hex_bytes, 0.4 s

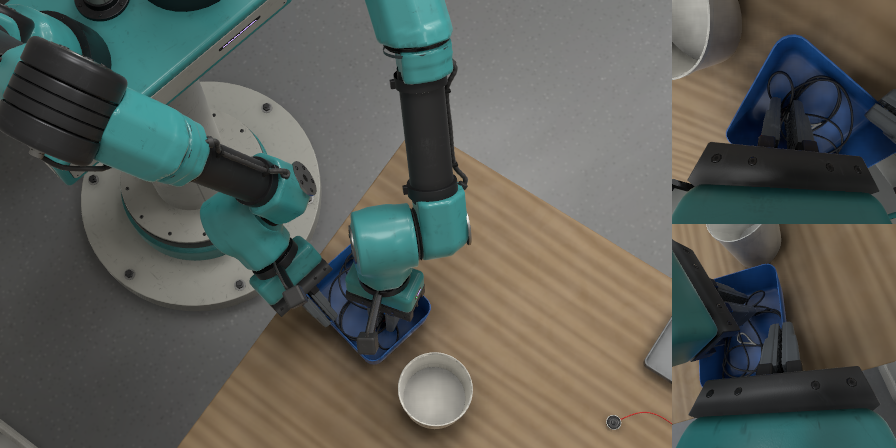R -108 1501 412, 55 66 -51, -74 9 -67, 2. L -19 1521 414, 1 97 -25, -91 11 39, 12. Camera 2354, -6 94 34, 100 6 0

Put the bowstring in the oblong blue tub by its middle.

800801800800800800FFF80B7E375C800800800DEA
